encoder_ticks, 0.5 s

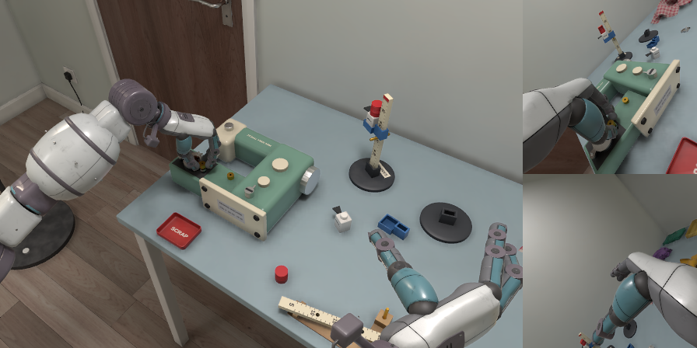R joints 100 37 -32 139 9 -103 126, 710 -155 450, 87 47 -15, 49 -86 13, 119, tips 21 -14 152, 30 130 154, 6 130 155. L joints 99 54 -40 79 76 -74 -13, 892 439 110, 2 -2 -100, -89 46 -3, 11, tips 22 -41 154, 34 -72 155, 9 -73 155. Torso joints 266. Base. Camera 314 -179 931, 55 41 -72, 58 -82 -2
3186,2469,1683,3627,2147,875,3477,119,21,-14,152,30,130,154,6,130,155,3177,2657,1588,2945,2918,1203,1904,11,22,-41,154,34,-72,155,9,-73,155,266,0,0,2048

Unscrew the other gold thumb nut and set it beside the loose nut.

3186,2469,1682,3626,2147,875,3477,119,21,-14,152,30,130,154,6,130,155,3177,2657,1587,2945,2918,1204,1904,0,23,-58,147,32,-61,151,9,-63,151,266,0,0,2048
